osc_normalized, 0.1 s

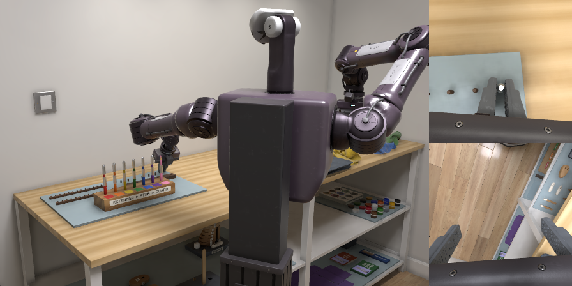R 490 -149 279, 0 0 -100, 0 100 0, 110. L 543 657 29, 31 42 -85, 81 -59 0, 10. Base. Camera -1082 -291 621, 89 38 -24, 39 -92 0

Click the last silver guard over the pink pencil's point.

[0.000, 0.000, 0.000, 0.000, 0.000, 0.000, -1.00, 0.000, -0.002, 0.059, 0.000, 0.000, 0.000, 0.99, 0.000, 0.000, 0.000]
